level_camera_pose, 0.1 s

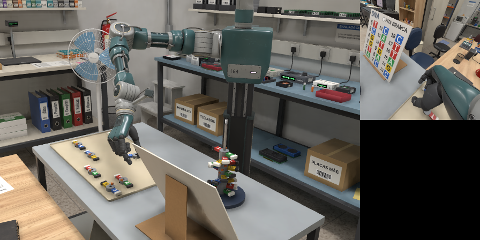R -136 490 1034, 38 91 -19, -46 0 -89, 24, tips 15 20 125, 16 74 126, 6 44 74, -10 40 66, -21 39 60. Base. Camera 1457, 1 33 94, 100 -2 0
R466623509538591481454500411024t500500500i500500500m500500500r500500500l500500500 B500500500

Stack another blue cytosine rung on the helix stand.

R460624508539591484463500407024i500499500l499500499
